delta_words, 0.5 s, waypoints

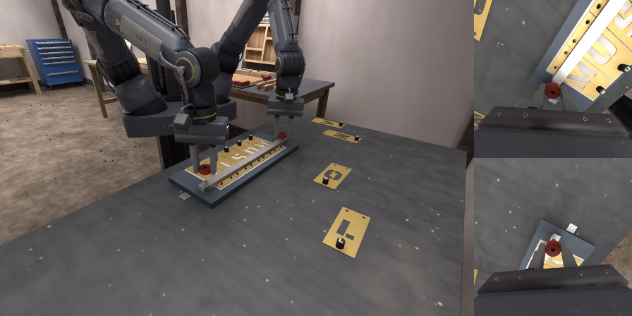R -74 291 481, 1 100 0, -99 1 15, 30. L 157 320 752, 0 100 1, -98 0 20, 29. Base. Camera 372, 0 48 88, 100 0 0

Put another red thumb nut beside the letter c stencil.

R left 4 down 17 away 2 ccw 1 tipleft 1 close 30 L down 1 away 1 tipaway 0 close 28 B500500500
